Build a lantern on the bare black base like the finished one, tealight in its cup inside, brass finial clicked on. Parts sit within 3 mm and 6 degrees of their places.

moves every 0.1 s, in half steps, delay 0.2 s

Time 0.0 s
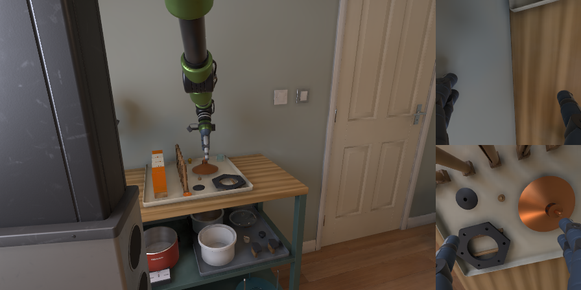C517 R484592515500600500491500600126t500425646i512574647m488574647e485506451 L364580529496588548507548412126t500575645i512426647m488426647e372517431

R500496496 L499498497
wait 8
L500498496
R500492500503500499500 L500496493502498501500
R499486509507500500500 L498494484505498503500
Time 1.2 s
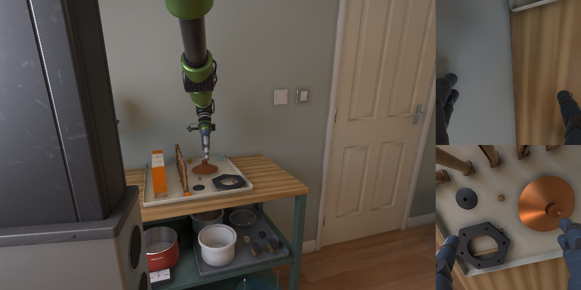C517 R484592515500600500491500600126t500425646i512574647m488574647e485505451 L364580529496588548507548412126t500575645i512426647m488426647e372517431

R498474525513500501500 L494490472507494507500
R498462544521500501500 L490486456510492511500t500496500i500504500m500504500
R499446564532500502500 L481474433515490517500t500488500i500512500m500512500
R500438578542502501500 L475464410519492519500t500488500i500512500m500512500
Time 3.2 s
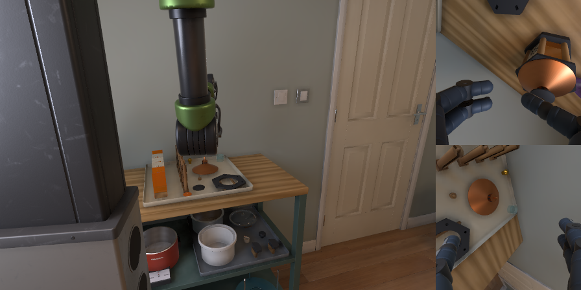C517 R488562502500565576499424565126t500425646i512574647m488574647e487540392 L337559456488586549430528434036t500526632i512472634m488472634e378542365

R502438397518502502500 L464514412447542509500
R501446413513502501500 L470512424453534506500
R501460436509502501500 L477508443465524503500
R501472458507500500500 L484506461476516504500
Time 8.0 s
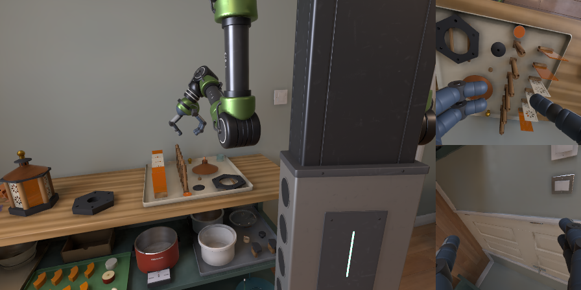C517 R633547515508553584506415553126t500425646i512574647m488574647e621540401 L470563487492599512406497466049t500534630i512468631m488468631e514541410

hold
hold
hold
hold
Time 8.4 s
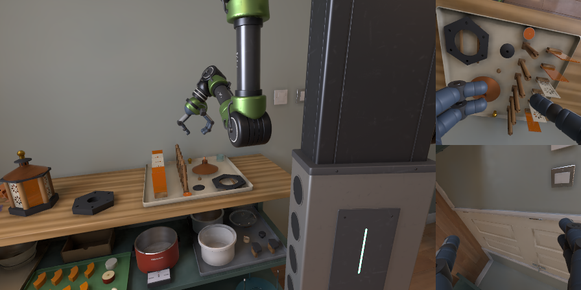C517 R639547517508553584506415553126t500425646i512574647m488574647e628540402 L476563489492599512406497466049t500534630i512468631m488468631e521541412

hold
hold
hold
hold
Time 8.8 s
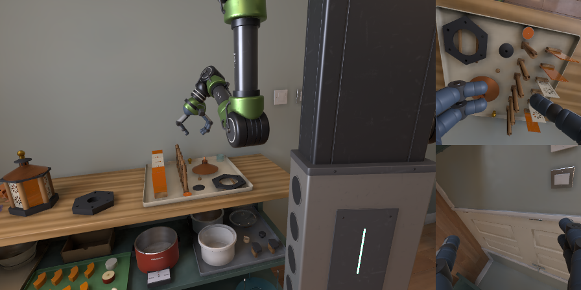C517 R638546517508553584505415553126t500425646i512574647m488574647e627540402 L475563488493599512406497466049t500534630i512468631m488468631e520541412

hold
hold
L499500497
R499508497e500510500 L499508497e500510500
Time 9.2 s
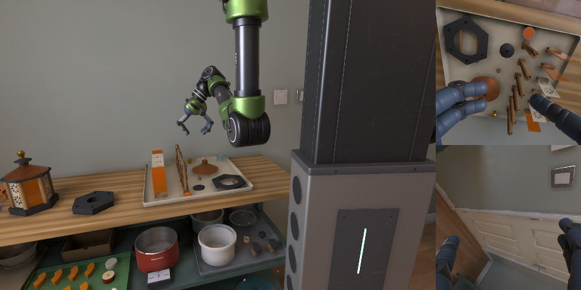C517 R639547517508553584505415553126t500425646i512574647m488574647e627540402 L476563489493599512406497466049t500534630i512468631m488468631e520541412

R501524498e500526500 L501524498e500526500
R501546498e499542497 L501544498e501542498
R501560498e499552494 L501560498e500552496
R499564497e499554494 L499564497e500556496
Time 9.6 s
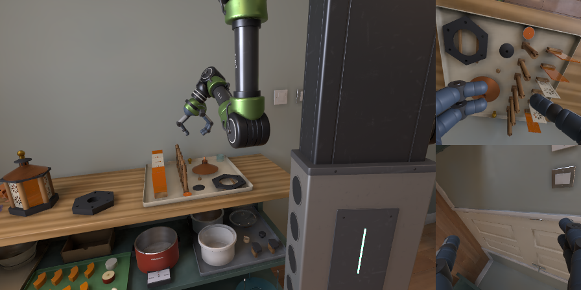C517 R638548517508553584505415553126t500425646i512574647m488574647e627541402 L475564489493599512406497466049t500534630i512468631m488468631e520543412

R499562497e500556496 L499562497e502556497
R499556497e501556498 L499556497e501556498
R501550498e501556503 L501550498e499556502
R501534498e500550507 L501536498e498550506
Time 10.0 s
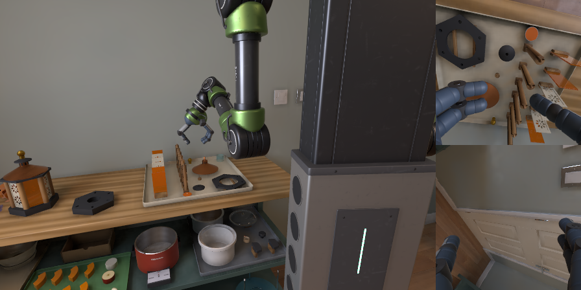C517 R638558517508553584505415553126t500425646i512574647m488574647e627550402 L475574489493599512406497466049t500534630i512468631m488468631e521551411

R501518498 L501518498
hold
hold
hold
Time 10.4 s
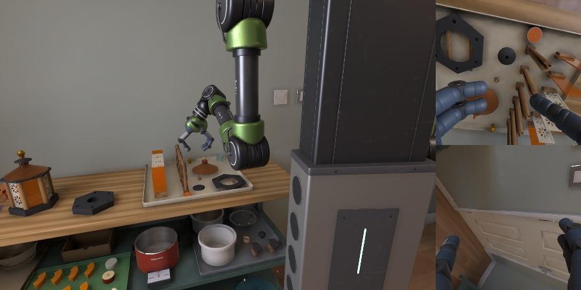C517 R639564517508553584505415553126t500425646i512574647m488574647e627558402 L475581489493599512406497466049t500534630i512468631m488468631e520559412

L502480497
L504468500
L513494509495500497500
L521542519487500491500
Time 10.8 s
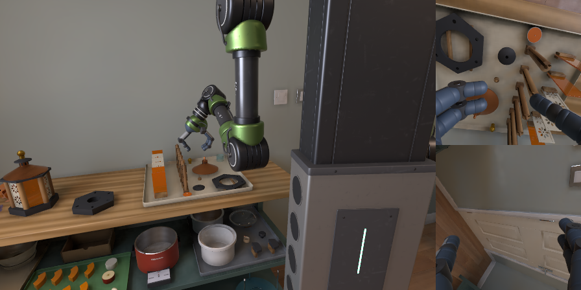C517 R639564517508553584505415553126t500425646i512574647m488574647e627558402 L476580489493599512406497466049t500534630i512468631m488468631e520559412

L520602517483500489500
L510644511483500489500
L496664500487500491500
L486664489
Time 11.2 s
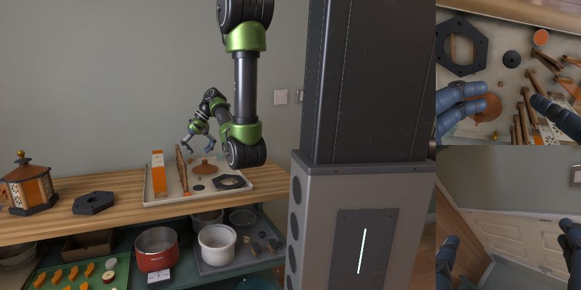C517 R639564517508553584505415553126t500425646i512574647m488574647e627558402 L478587491496600506406499466049t500534630i512468631m488468631e519559416

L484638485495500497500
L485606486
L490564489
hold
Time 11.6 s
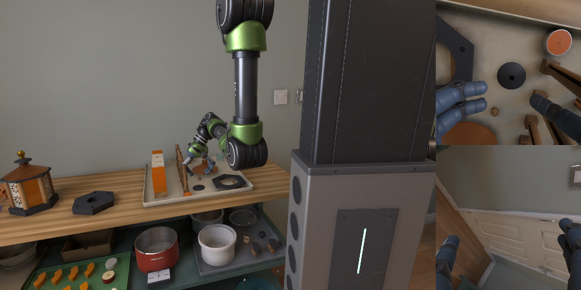C517 R638564517508553584505415553126t500425646i512574647m488574647e627558402 L476612490500600500406500466049t500534630i512468631m488468631e520559414

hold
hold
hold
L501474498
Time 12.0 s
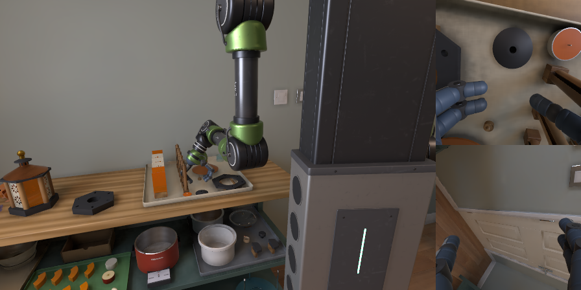C517 R639564517508553584505415553126t500425646i512574647m488574647e627558402 L476618489500600500406500466049t500534630i512468631m488468631e520559414

L501448498
L501416498
L501394498
L501382498
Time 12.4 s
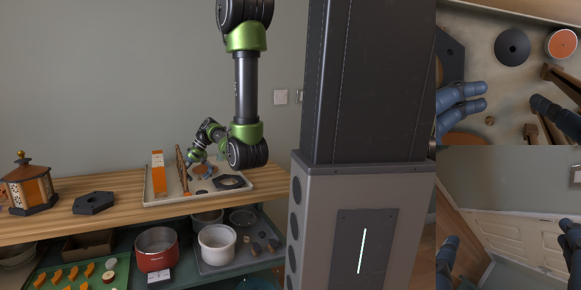C517 R638564517508553584505415553126t500425646i512574647m488574647e627558402 L476613489500600500406500466049t500534630i512468631m488468631e520559414

L501378498
L501388498
L499408502t500502503i500497503m500497503
L497448524500504500500
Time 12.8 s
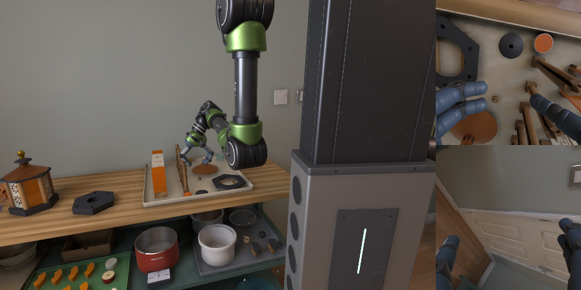C517 R639564517508553584505415553126t500425646i512574647m488574647e627558402 L476595489500600500406500466049t500534630i512468631m488468631e519559415

L493488552502510501500
L491518580501514503500i500500501m500500501
L492532597502518504500
L496536609504520505500
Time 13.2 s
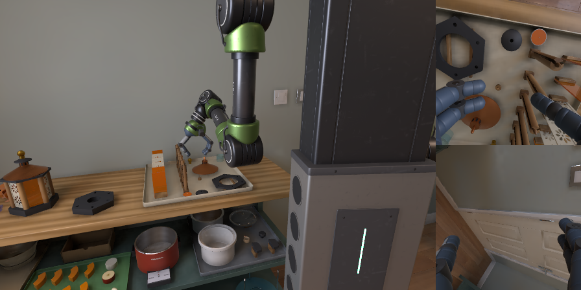C517 R639564517508553584505415553126t500425646i512574647m488574647e627558402 L475587494499600500405500469054t500536633i512465634m488465634e518559421

L501538617505522503500
L508538624505524503500
L512538629506526502500
L520536632506526502500
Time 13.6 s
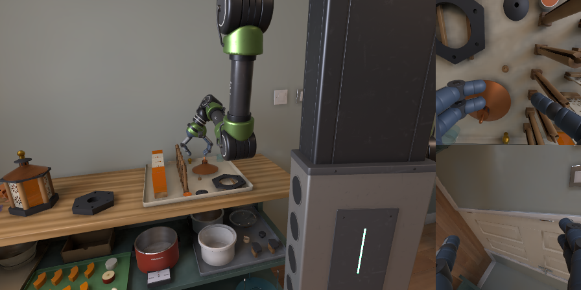C517 R638564517508553584505415553126t500425646i512574647m488574647e627558402 L474593512497600501402498480054t500536633i512465634m488465634e515558432

L526534633508526503500
L534532631509526501500
L540530630509526501500
L546526625508526498500
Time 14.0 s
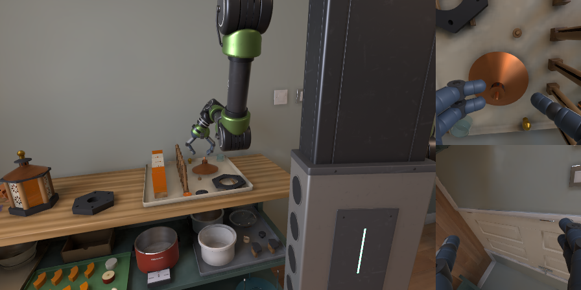C517 R638564517508553584505415553126t500425646i512574647m488574647e627558402 L477599533497600504400497494054t500536633i512465634m488465634e513555446

L552522619508526498500
L556518609507526497500
L558516602507524497500
L559512593508522495500
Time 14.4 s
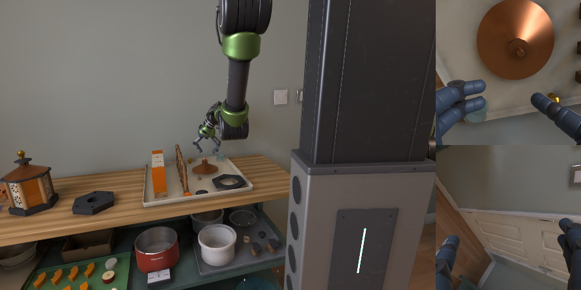C517 R638564517508553584505415553126t500425646i512574647m488574647e627558402 L485604553498600508400498508054t500536633i512465634m488465634e513550460

L560508584508520495500
L556506572508520495500
L552506560505516496500
L534516539504512498500
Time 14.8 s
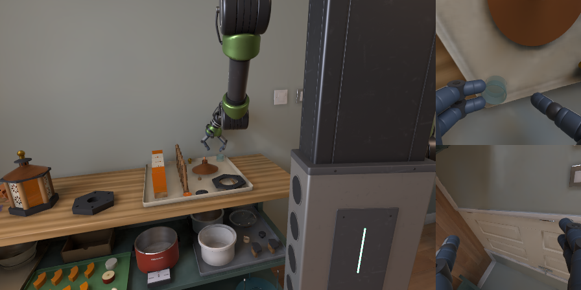C517 R639564517508553584505415553126t500425646i512574647m488574647e627558402 L494606569501599511402499520054t500536633i512465634m488465634e515543471

L520524520
L508524505
hold
hold
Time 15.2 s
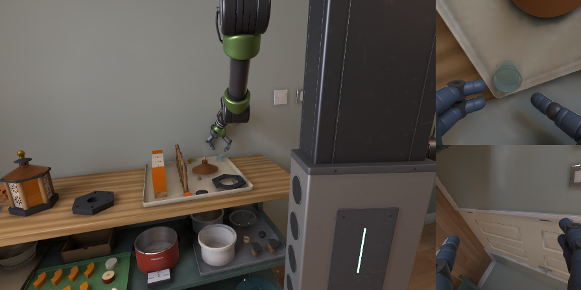C517 R639564517508553584505415553126t500425646i512574647m488574647e627558402 L500609575503599513404500526054t500536633i512465634m488465634e517538478

L499500497
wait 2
L499512497
L500526496
L500538496
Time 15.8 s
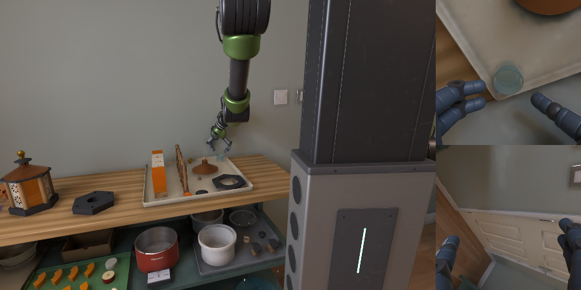C517 R639564517508553584505415553126t500425646i512574647m488574647e627558402 L500611575504599513404500526054t500536633i512465634m488465634e517538478

L502542497
L502538497
L501532498
L499520497
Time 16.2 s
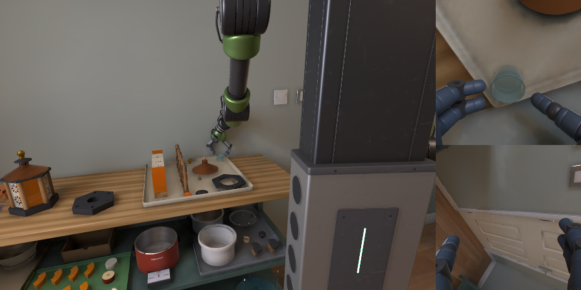C517 R639564517508553584505415553126t500425646i512574647m488574647e627558402 L500616575504599513404500526054t500536633i512465634m488465634e517536480

hold
hold
Lt500496496i500504496m500504496
Lt500488496i500512496m500512496
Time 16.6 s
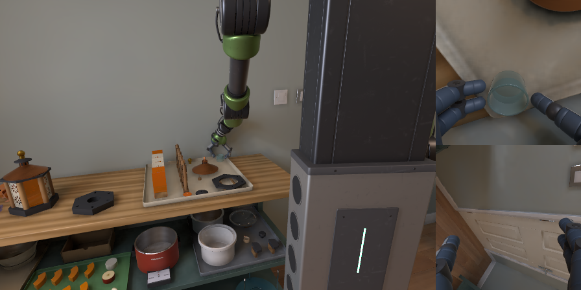C517 R639564517508553584505415553126t500425646i512574647m488574647e627558402 L500620575504599513404500526054t500536633i512465634m488465634e517535482

Lt500498500i500502500m500502500
Lt500500499i500501499m500501499
L501498498t500496498i500502498m500502498
Lt500492496i500506497m500506497
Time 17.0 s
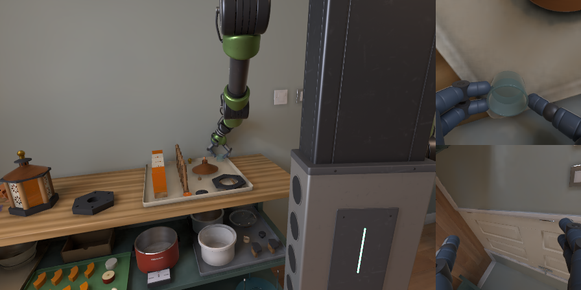C517 R639564517508553584505415553126t500425646i512574647m488574647e627558402 L500620575504599513404500526042t500530631i512471632m488471632e517535482

Lt500490496i500507498m500507498
hold
Lt500493497m500506498
L499490497i500506498
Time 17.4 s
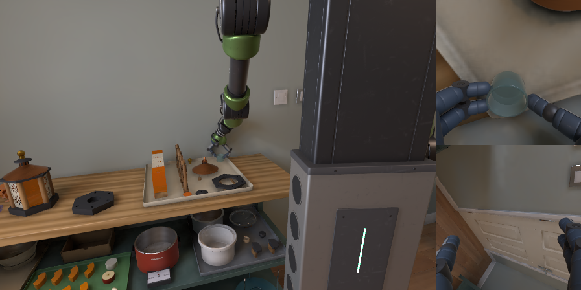C517 R639564517508553584505415553126t500425646i512574647m488574647e627558402 L500620575504599513404500526040t500528629i512472631m488472631e517535482

L499482497
L499470497
L499460497
L500456496
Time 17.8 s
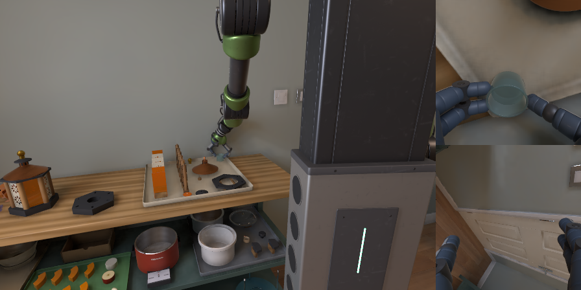C517 R639564517508553584505415553126t500425646i512574647m488574647e627558402 L500619575504599513404500526039t500528629i512472631m488472631e517535481

L501456498
L501466498
hold
hold
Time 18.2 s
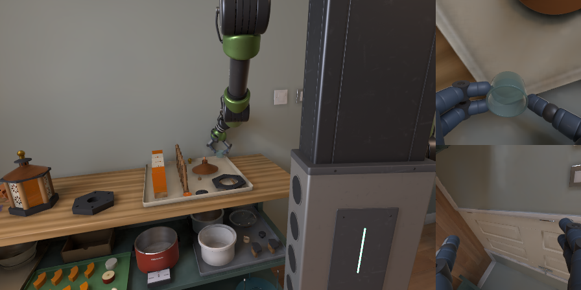C517 R639564517508553584505415553126t500425646i512574647m488574647e627558402 L500613575504599513404500526039t500528629i512472631m488472631e517537479

hold
hold
L498474496
L495448492
L485410483500498500500
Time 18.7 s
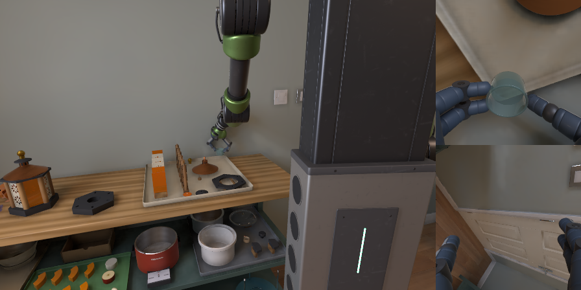C517 R639564517508553584505415553126t500425646i512574647m488574647e627558402 L500611575504599513404500526039t500528629i512472631m488472631e517538478

L471386472
L445374448500496500500
L423378427498494499500
L400398405498492499500
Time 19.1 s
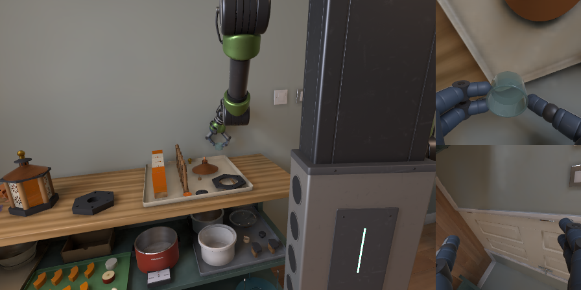C517 R639564517508553584505415553126t500425646i512574647m488574647e627558402 L498600573503599513403500526039t500528629i512472631m488472631e516540475

L387422391498490499500
L376446382498490499500
L371464379498490499500
L369480378498490499500
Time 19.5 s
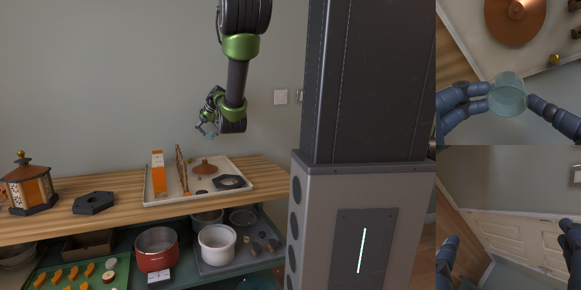C517 R639564517508553584505415553126t500425646i512574647m488574647e627558402 L484583561503599513402500522039t500528629i512472631m488472631e512546466

L368490377499490502500
L369494375499488502500
L369496375499488502500
L369498375498488499500
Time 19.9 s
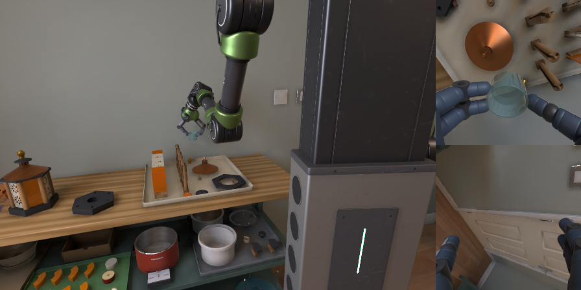C517 R638564517508553584505415553126t500425646i512574647m488574647e627558402 L463579542503599513401501517039t500528629i512472631m488472631e506551454

L369500375498490499500
L369498375497490501500
L369498375499490502500
L369498375499490502500
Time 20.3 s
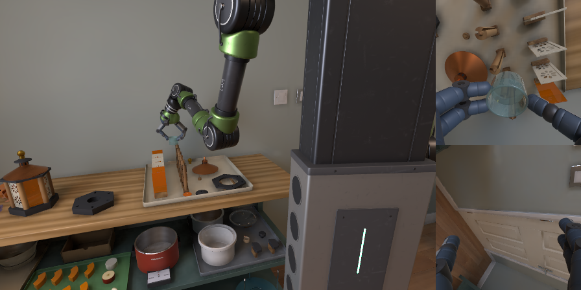C517 R638564517508553584505415553126t500425646i512574647m488574647e627558402 L442579523503599513401502510039t500528629i512472631m488472631e501554445

L369498378499488502500
L370498376499488502500
L369500378499488502500
L369506375500490500500
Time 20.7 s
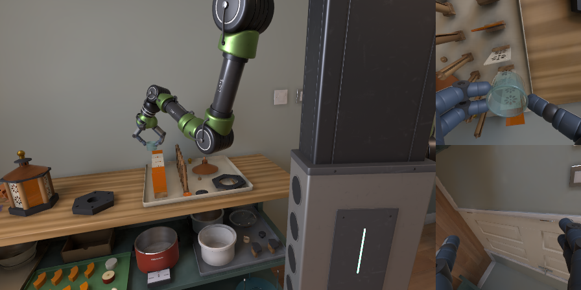C517 R638564517508553584505415553126t500425646i512574647m488574647e627558402 L421579503502599513400502505039t500528629i512472631m488472631e495554440

L370514376500490500500
L372528377499490502500
L378546383499490502500
L387574391499490502500
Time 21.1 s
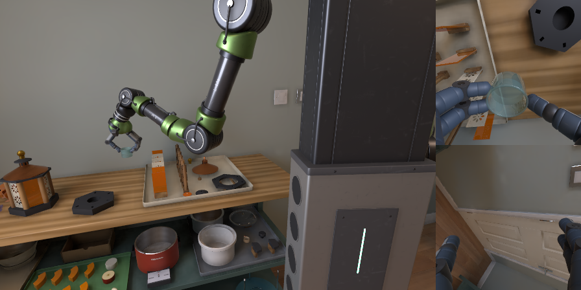C517 R638564517508553584505415553126t500425646i512574647m488574647e627558402 L399580484502599513400502499039t500528629i512472631m488472631e487552436

L401596403499492502500
L424618425499494502500
L448626448
L472612470501496503500
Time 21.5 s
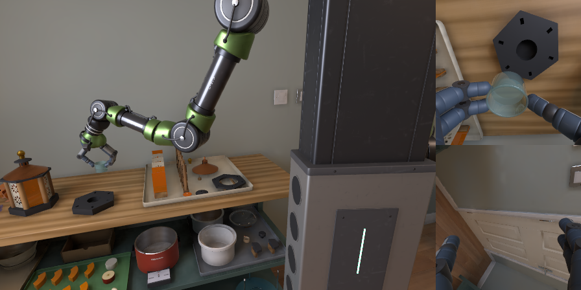C517 R638564517508553584505415553126t500425646i512574647m488574647e627558402 L380590467502599512400502494039t500528629i512472631m488472631e477549433

L488588485
L499552494
hold
Lt500494498i500507497
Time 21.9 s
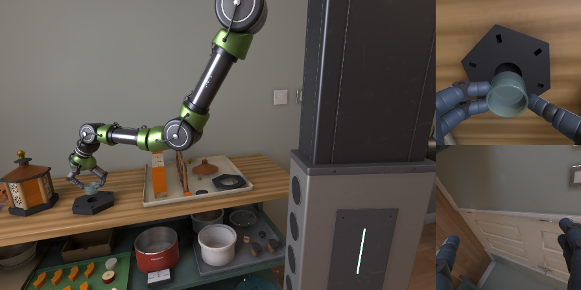C517 R638564517508553584505415553126t500425646i512574647m488574647e627558402 L373609460501599512400502492039t500528629i512472631m488472631e473547431

hold
L503500499
hold
L503502499
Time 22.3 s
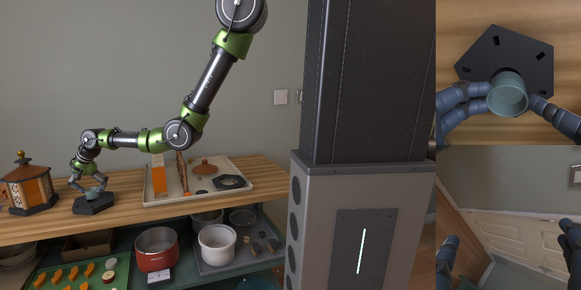C517 R638564517508553584505415553126t500425646i512574647m488574647e627558402 L373612460500599512400501491039t500529629i512472630m488472631e473547431

L504506500
L504510500
L504512500
L503514499
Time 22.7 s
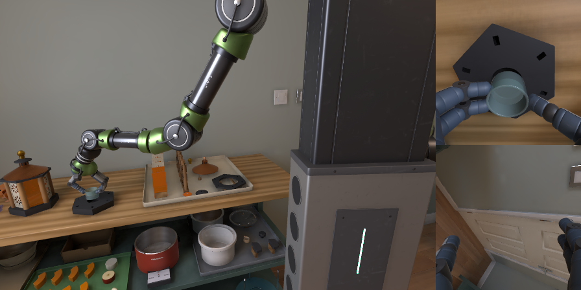C517 R638564517508553584505415553126t500425646i512574647m488574647e627558402 L373613460500599512400501491039t500529629i512472630m488472630e473547431

L503516499
L503514499
hold
L501502498
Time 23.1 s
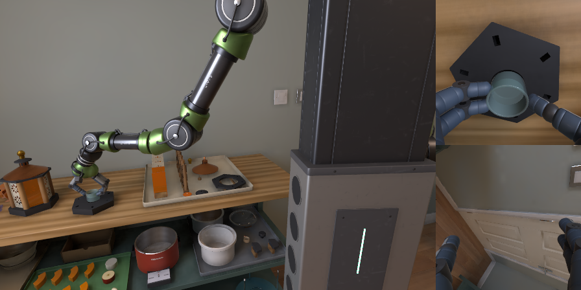C517 R638564517508553584505415553126t500425646i512574647m488574647e627558402 L373615460500599512400501491039t500529629i512472630m488472630e473547431

hold
hold
hold
L501502498
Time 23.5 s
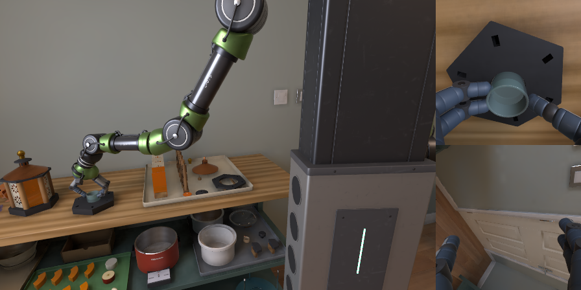C517 R638564517508553584505415553126t500425646i512574647m488574647e627558402 L373617460500599512400501491039t500529629i512472630m488472630e473547431

L501508498
L502514497
L502514497
L502510497
Lt500495498i500505498m500505498
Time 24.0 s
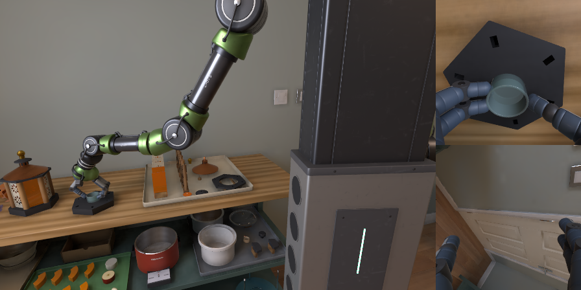C517 R638564517508553584505415553126t500425646i512574647m488574647e627558402 L373618460500599512400501491039t500529629i512472630m488472630e472546431

L503500499t500498500i500502500m500502500
Lt500501500i500499500m500499500
Lt500502500i500498500m500498500
Lt500504500i500497500m500497500
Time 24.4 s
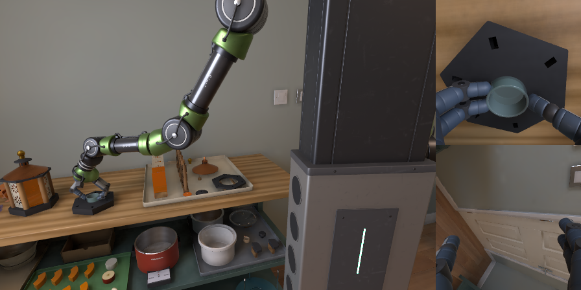C517 R638564517508553584505415553126t500425646i512574647m488574647e627558402 L373619460500599512400501491040t500529629i512472631m488472631e472546431

Lt500504502i500496502m500496502
Lt500504502
Lt500504502i500497502m500498501
L502498497t500504502i500497502
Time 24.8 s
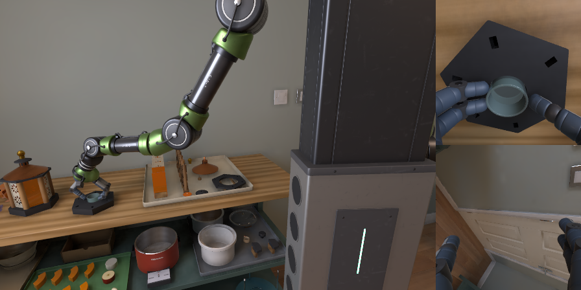C517 R638564517508553584505415553126t500425646i512574647m488574647e627558402 L373619460500599512400501491046t500532630i512469631m488468632e472546431

L502486497i500497502
L502474497t500503502i500497502
L501474498t500501501i500498501
L503480499t500499500i500500499
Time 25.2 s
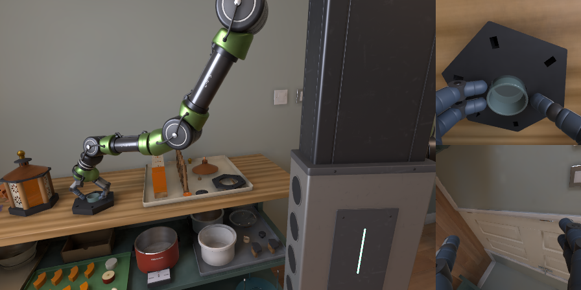C517 R638564517508553584505415553126t500425646i512574647m488574647e627558402 L373618460500599512400501491052t500535632i512466633m488467632e472546431

Lt500498499i500501499
hold
L501496498
hold
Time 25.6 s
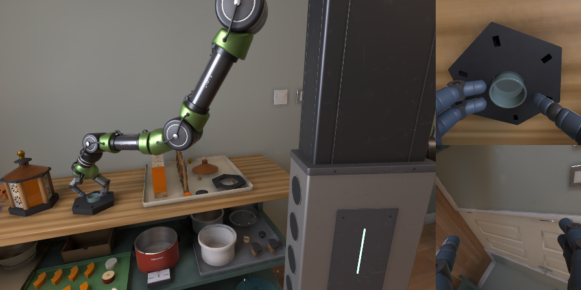C517 R638564517508553584505415553126t500425646i512574647m488574647e627558402 L373616460500599512400501491051t500535632i512466633m488467632e473547431

L501488498
L502472497
L514446497
L535422497498498499500
L572414496497496498500t500499500i500501500m500501500
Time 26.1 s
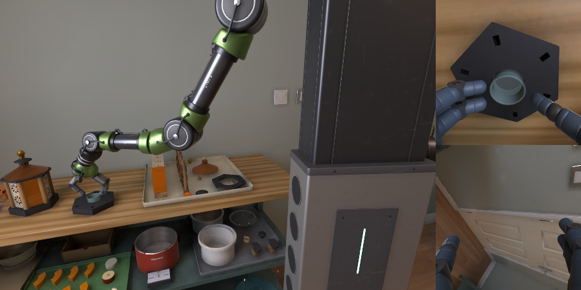C517 R638564517508553584505415553126t500425646i512574647m488574647e627558402 L373614460500599512400501491051t500534631i512466633m488467632e473547431

L610424495496492500500t500496499i500503499m500503499
L645446493494488498500t500499500i500501500m500501500
L665470492494486498500t500496498i500503499m500503499
L673486490495486497500t500494498i500505499m500504499
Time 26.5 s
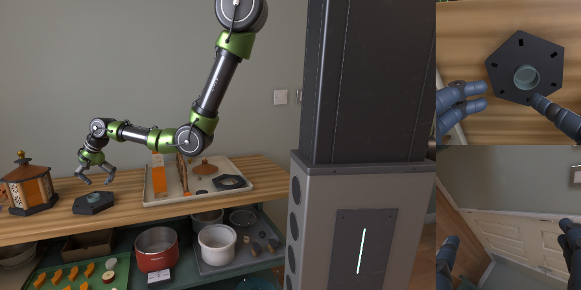C517 R638564517508553584505415553126t500425646i512574647m488574647e627558402 L384601460500599511401501489047t500532631i512468632m488468632e482551430

L676496489495486497500t500494497i500505498m500505498
L676500489492486497500t500502500i500499499m500499499
L677502490492486497500
L676502492492486497500
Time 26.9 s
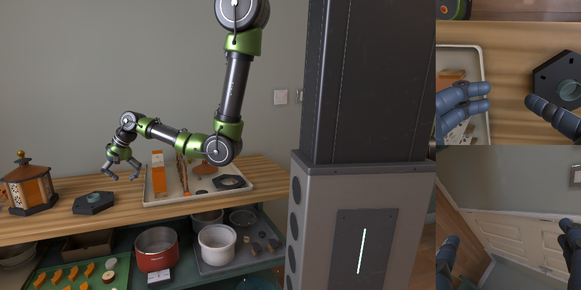C517 R638564517508553584505415553126t500425646i512574647m488574647e627558402 L411599459500600508402501481038t500527629i512472631m488472631e503558424

L676502492494486498500t500502500
L673510497494486498500
L669524507494486498500
L650544523494488498500
